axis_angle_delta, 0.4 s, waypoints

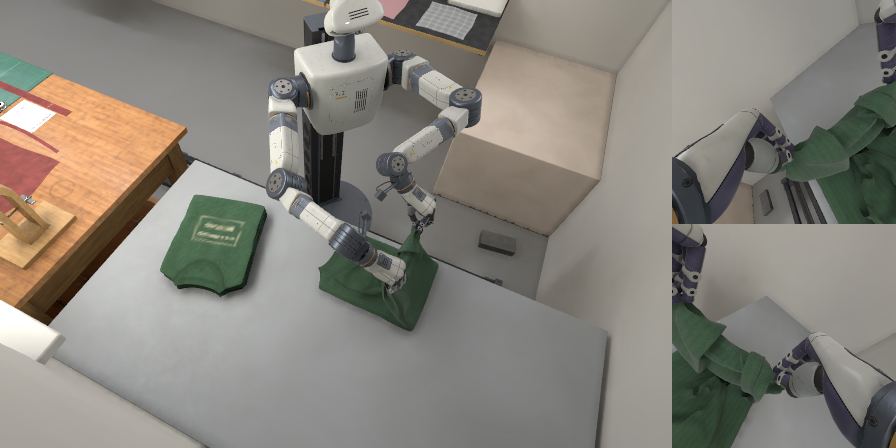R 759 -146 233, 8 18 -98, 65 73 19, 0, tips 16 42 124, 23 54 127, 4 49 125, -13 47 121, -28 49 109. L 633 10 233, 20 6 -98, -81 -55 -19, 0, tips 16 -39 125, 22 -52 126, 2 -48 124, -12 -46 122, -28 -49 109. Base. Camera 1147 -532 1299, -49 24 -84, 39 92 4

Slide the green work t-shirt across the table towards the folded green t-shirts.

right position: -9.1 -8.2 -10.4; rotation: 0.68 -0.73 0.04 11.8; thumb: 0.5 3.9 -2.4; index: -0.6 -2.8 -1.4; middle: 0.1 -1.1 -0.6; ring: 0.0 0.0 0.0; little: 0.0 0.0 0.0
left position: -9.1 -8.2 -10.4; rotation: 0.67 -0.74 0.00 12.0; thumb: 0.6 -4.3 -2.5; index: -0.3 2.8 -1.4; middle: 0.3 0.9 -0.5; little: 0.0 0.0 0.0
base: 0.0 0.0 0.0
